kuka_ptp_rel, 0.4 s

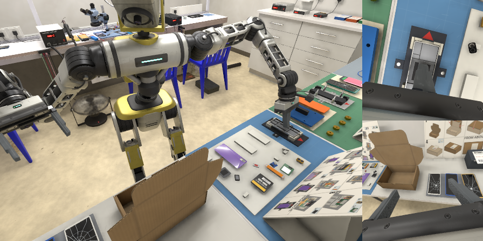R joints -30 35 74 143 -82 85 -20, 288 -357 250, 78 36 -52, 45 -89 5, 110. L joints 52 102 -80 106 -97 44 20, 336 530 40, 31 6 -95, 20 -98 0, 0. Torso joints 371. Base. Camera 766 -195 609, -71 33 -62, 42 91 0

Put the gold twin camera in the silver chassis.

R: PTP_REL {A1 0.00, A2 0.05, A3 -0.06, A4 0.04, A5 -0.06, A6 -0.04, A7 0.07}
L: PTP_REL {A1 0.62, A2 1.15, A3 1.53, A4 0.79, A5 1.30, A6 1.98, A7 -0.83}
